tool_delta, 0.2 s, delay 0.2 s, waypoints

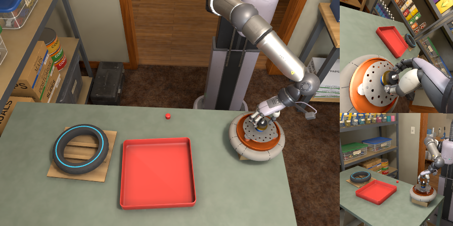R 327 819 543, 1 100 0, -99 1 -11, 43, tips 12 11 104, 20 67 105, 5 67 105, -9 34 55. Base. Camera 984, 0 81 58, 100 0 0

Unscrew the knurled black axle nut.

R500500502500500500486t500505500i500493500m500493500r500500500 B500500500
